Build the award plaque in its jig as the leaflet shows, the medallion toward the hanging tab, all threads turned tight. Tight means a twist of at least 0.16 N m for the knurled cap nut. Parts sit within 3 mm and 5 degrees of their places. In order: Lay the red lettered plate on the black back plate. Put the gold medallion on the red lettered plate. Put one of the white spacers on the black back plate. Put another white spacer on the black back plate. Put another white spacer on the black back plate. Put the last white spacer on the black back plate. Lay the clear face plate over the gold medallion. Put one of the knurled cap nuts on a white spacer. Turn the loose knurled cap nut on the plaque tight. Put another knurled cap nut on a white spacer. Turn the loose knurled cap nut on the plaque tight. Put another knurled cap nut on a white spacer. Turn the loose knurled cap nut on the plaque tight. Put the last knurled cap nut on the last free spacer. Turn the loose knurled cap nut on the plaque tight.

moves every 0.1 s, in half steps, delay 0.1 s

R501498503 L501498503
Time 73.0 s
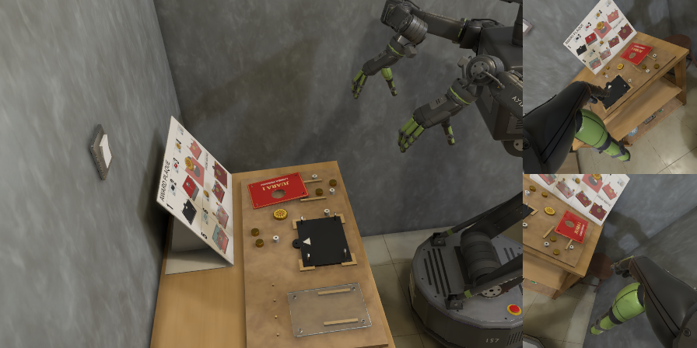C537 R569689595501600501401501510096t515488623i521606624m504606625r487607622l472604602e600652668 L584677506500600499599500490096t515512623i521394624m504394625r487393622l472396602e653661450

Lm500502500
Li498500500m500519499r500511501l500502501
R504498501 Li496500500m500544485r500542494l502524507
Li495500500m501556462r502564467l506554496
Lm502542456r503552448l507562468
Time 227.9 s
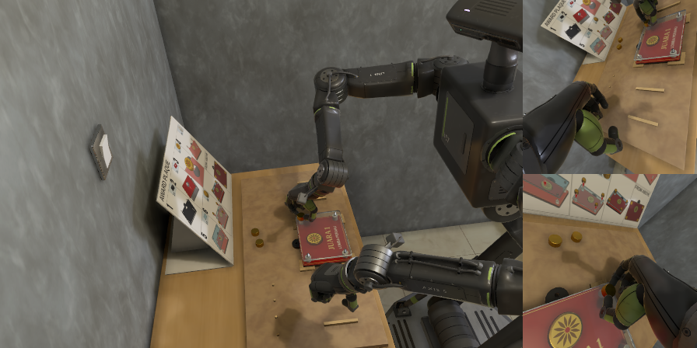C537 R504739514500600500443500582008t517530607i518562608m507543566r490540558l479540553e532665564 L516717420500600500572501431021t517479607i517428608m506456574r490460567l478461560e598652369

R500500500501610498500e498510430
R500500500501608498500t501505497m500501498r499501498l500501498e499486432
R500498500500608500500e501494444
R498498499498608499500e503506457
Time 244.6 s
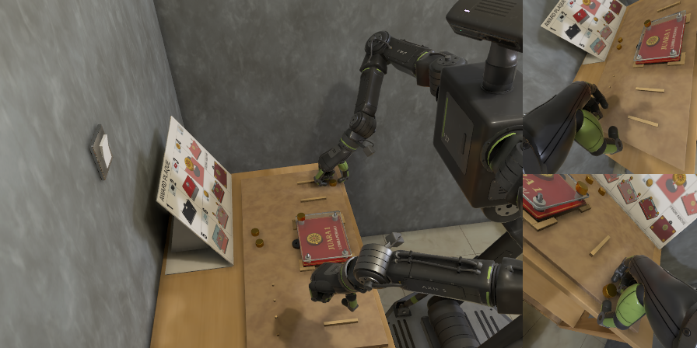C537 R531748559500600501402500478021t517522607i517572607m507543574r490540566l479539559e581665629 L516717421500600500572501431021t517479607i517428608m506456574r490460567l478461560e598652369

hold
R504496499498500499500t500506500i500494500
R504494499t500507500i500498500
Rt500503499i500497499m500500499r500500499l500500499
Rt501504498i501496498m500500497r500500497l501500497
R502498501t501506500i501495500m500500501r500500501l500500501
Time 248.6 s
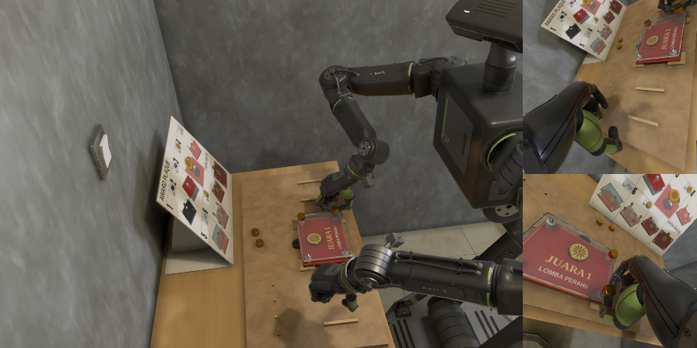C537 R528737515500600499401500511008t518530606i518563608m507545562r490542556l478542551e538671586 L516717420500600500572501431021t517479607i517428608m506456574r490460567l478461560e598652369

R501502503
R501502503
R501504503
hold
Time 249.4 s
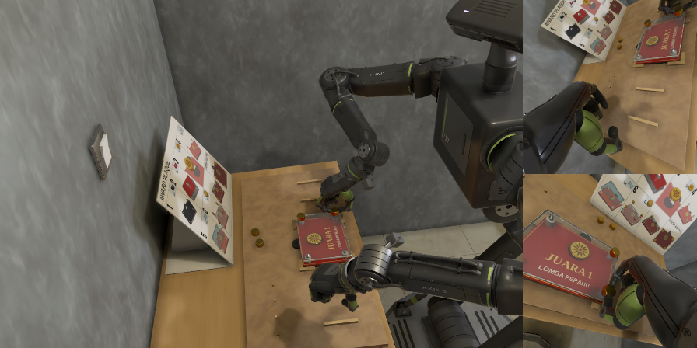C537 R528738515500600499401500511009t517530606i518563608m507545562r490542556l478542551e539672586 L516717420500600500572501431021t517479607i517428608m506456574r490460567l478461560e598652369

hold
hold
R502496501500508500500
R502498501500530500500
R504500501500556500500e480502445
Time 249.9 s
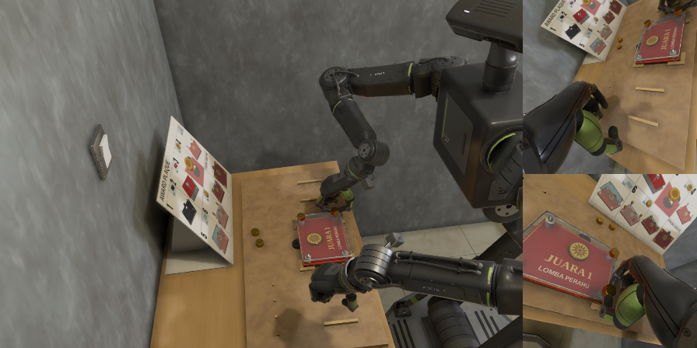C537 R528738515500600499401500516008t518530606i518563608m507545562r490542556l478542551e538673583 L516717420500600500572501431021t517479607i517428608m506456574r490460567l478461560e598652369

R506500502500582500500e470476417
R504498499501598498500e470456404
R504498499501604498500e477444408
R504498499500604500500e485440422
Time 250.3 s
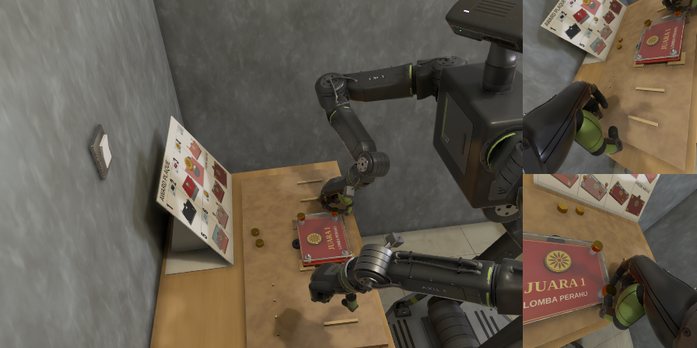C537 R528738515500600500430500572008t517531606i518563608m507545562r490542556l478542551e532665565 L516717420500600500572500431021t517479607i517428608m506456574r490460567l478461560e598652369

R504496499500604500500e493454439
R504496499501606498500e498486461
R503496499499606497500e499496479
R503498499498606499500
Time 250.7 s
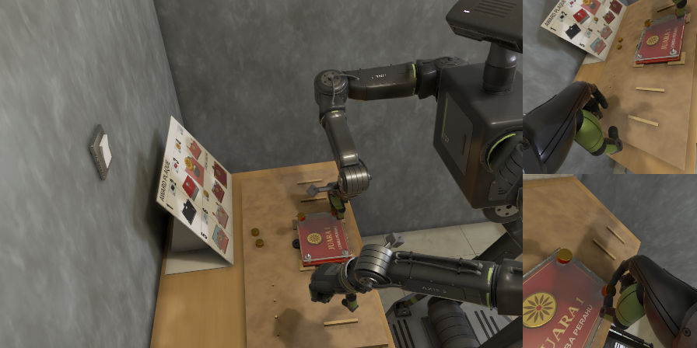C537 R528738515500600501503499600008t517531606i518563608m507545562r490542556l478542551e531660556 L516717420500600500572501431021t517479607i517428608m506456574r490460567l478461560e598652369

R501496498498604499500
R500496500498590499500
R502496501498548499500
hold
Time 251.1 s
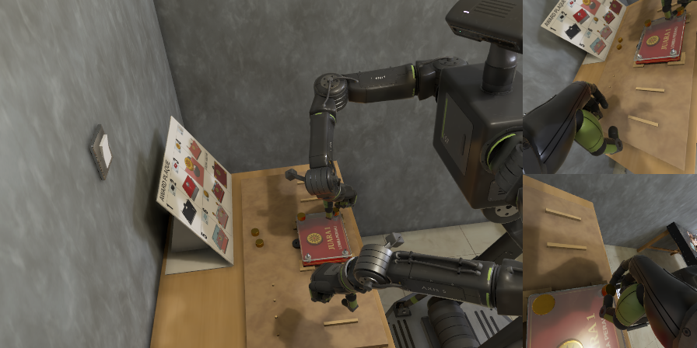C537 R528738514500600500566500575008t518531606i518563608m507545562r490542556l478542551e532664559 L516717421500600500572501431021t517479607i517428608m506456574r490460567l478461560e598653369

R502498501500500500500
hold
hold
R502498501500508500500
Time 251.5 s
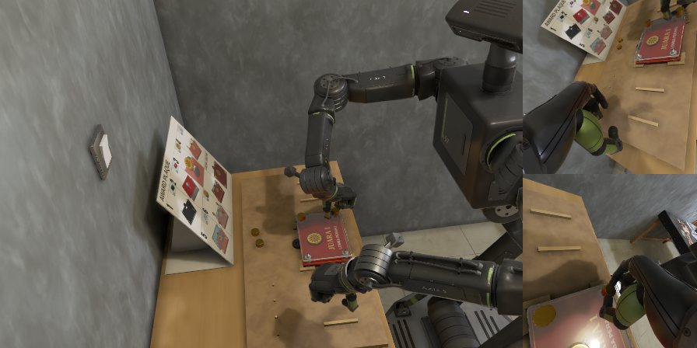C537 R528738514500600500568500574008t518531606i518563608m507545562r490542556l478542551e532664559 L516717420500600500572501431021t517479607i517428608m506456574r490460567l478461560e598653369

R499498502500530500500
R499500502500554500500
R499500502500580500500
R497500501498598499500e507508551
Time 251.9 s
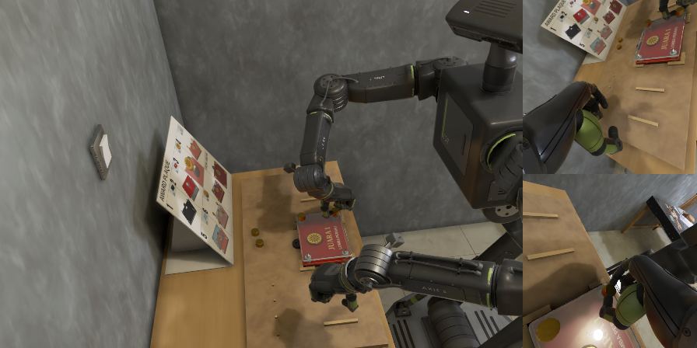C537 R528738514500600501586500551008t518531606i518563608m507545562r490542556l478542551e532666564 L516717420500600500572501431021t517479607i517428608m506456574r490460567l478461560e598653369

R497498501498604499500
R497498501497604501500
R499498502497604501500
R499498504498606499500
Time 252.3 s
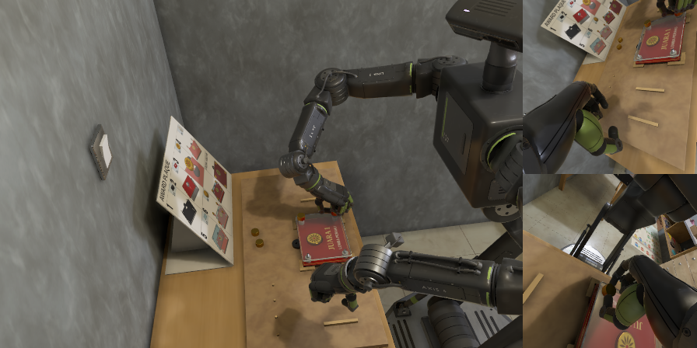C537 R527738514500600500597500475008t518531606i518563608m507545562r490542556l478542551e536667581 L516717420500600500572501431021t517479607i517428608m506456574r490460567l478461560e598652369

R499498504498606499500
R499498504498604499500
R499498504500602500500
R501498503498588499500
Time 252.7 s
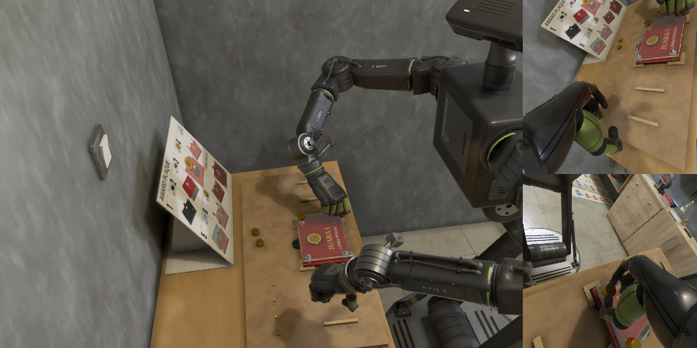C537 R527739514500600501549500413008t518531606i518563608m507545562r490542556l478542551e544665598 L516717420500600500572501431021t517479607i517428608m506456574r490460567l478461560e598652369

R502496501497550501500e515480524
R502496501498514499500t500505498i501493496r500501500
R500498500
hold
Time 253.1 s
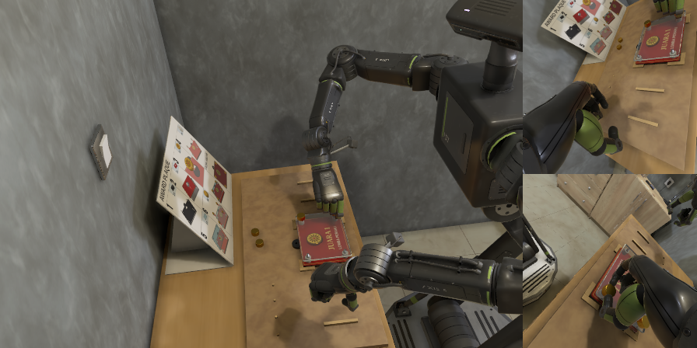C537 R527738514501600500520500402008t518531606i518563608m507545562r490543556l478542551e546662602 L516717420500600500572501431021t517479607i517428608m506456574r490460567l478461560e598652369

Rt500504499i501495498
R501498503499498502500t500501500i500499500
R501500503501490503500t500499500i500502501
R502498501502470501500t500496500i500504500
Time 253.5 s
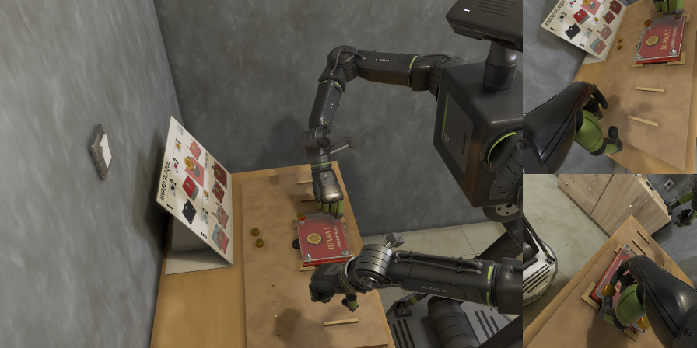C537 R527738515500600500523500403010t518530607i518564608m507545562r490543556l478542551e546663601 L516717420500600500572501431021t517479607i517428608m506456574r490460567l478461560e598652369

R502496501500444500500t499495500i499505500
R502494501500416500500
R504494499502396501500m500499504r500499502l500499501
R505496497502386501500m500498507r500497504l500499503
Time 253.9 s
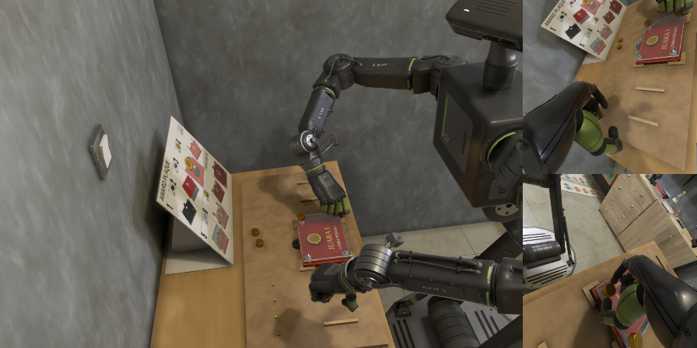C537 R527738514499600500574500432017t517525607i517569608m507545563r490543556l478541551e540666591 L516717420500600500572500431021t517479607i517428608m506456574r490460567l478461560e598652369

R507498498502384501500m500498508r500498506l500499503
R506498500502384501500m500500506l501498506
R506498502502386501500m500501505r500500503e474488405
R505498504502386501500r500500502l500500503
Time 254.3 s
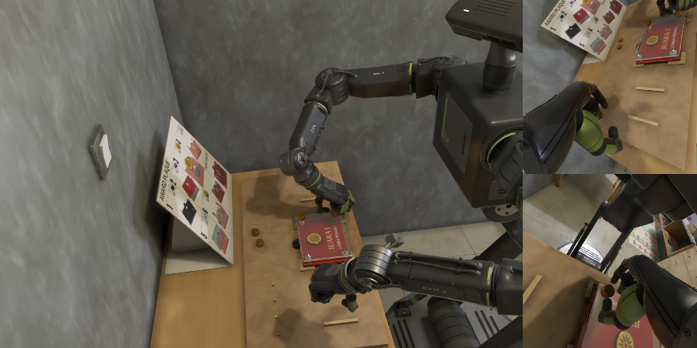C537 R528738514500600499599500512016t517525607i517569608m507543572r490541562l479539557e533666571 L516717420500600500572501431021t517479607i517428608m506456574r490460567l478461560e598652369

R503498503503384503500r500500502l500500502
R503498503503384503500r500500502
R503500505503384503500r500500502
R503498505501384503500
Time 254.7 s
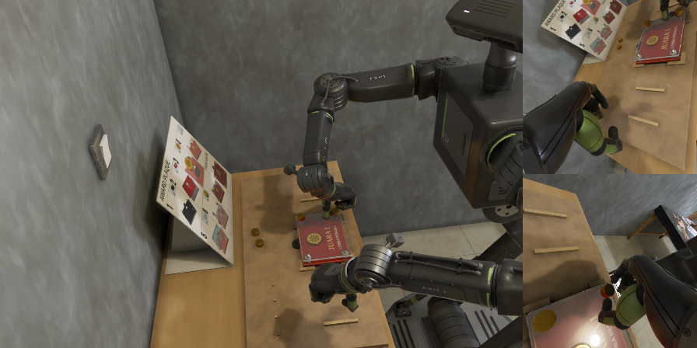C537 R528738514500600500554500584017t517525607i517569608m507544574r490541565l478539559e531663558 L516717420500600500572501431021t517479607i517428608m506456574r490460567l478461560e598652369

R503498505501386503500r500500501
R501498504501386503500e500460487
R501498503502386501500
R501498503502386501500
